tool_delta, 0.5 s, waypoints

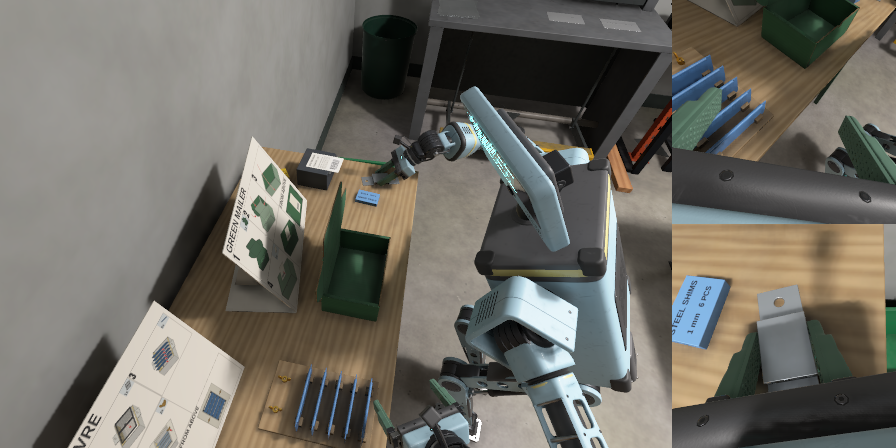R 179 966 1057, -74 66 -7, -10 0 100, 43. L 156 799 253, -29 53 80, 94 0 34, 110. Base. Camera 1833, 2 76 65, 100 -2 0

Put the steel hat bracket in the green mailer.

R522484488504500496490 B500500500
